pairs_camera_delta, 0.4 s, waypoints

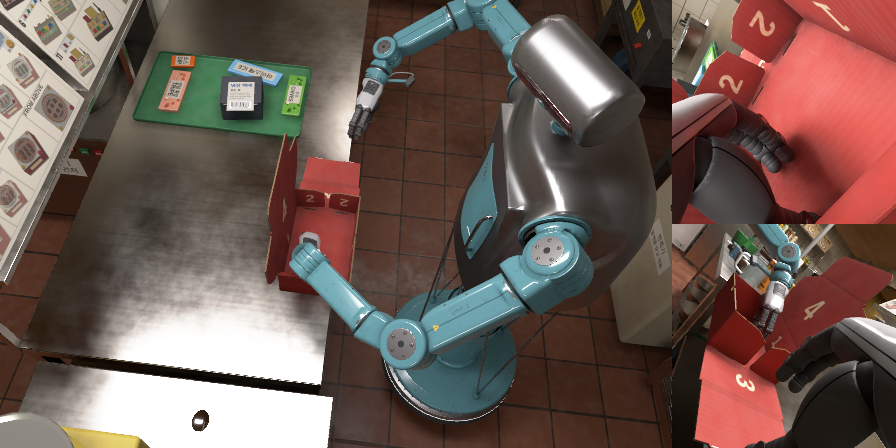R 67 -256 1551, -24 80 55, -39 44 -81, 60, tips 15 9 124, 21 84 125, 4 84 125. L -84 93 1420, -29 48 83, -13 84 -53, 49, tips 15 -15 124, 21 -78 125, 4 -79 125. Base. Camera 2115, 4 -54 -84

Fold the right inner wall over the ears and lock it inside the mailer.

R: position x=+4 y=+11 z=+21 rotation rx=-1.8 ry=+0.2 rz=+1.4 thumb thumb_x=+0 thumb_y=+0 thumb_z=+0 index index_x=+0 index_y=+0 index_z=+0 middle middle_x=+0 middle_y=+0 middle_z=+0 | L: position x=+0 y=+9 z=+11 rotation rx=-0.7 ry=+0.2 rz=-0.1 grip=+4 thumb thumb_x=+1 thumb_y=-1 thumb_z=+1 index index_x=+1 index_y=-10 index_z=+1 middle middle_x=+0 middle_y=+1 middle_z=-1 | base forward=+0 left=+0 turn_left=+0.0
